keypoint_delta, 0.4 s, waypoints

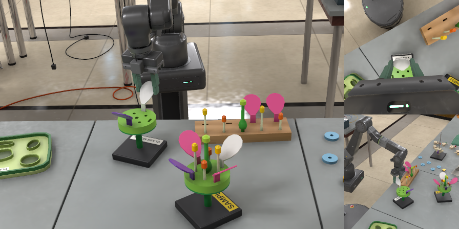R -112 696 1373, 6 99 10, 90 -1 -43, 46. Camera 878, -3 50 87, 100 6 0

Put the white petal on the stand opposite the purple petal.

R501505500503500498495500502
